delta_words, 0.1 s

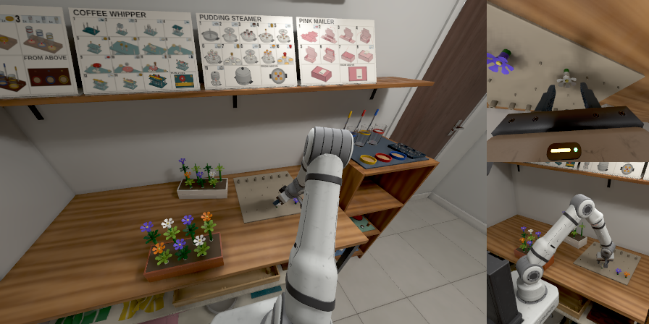R 198 696 635, -32 87 37, -75 1 -67, 49. Base. Camera 765, 0 56 83, 100 0 0

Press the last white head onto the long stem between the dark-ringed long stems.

R right 0 tipaway 0 B500500500
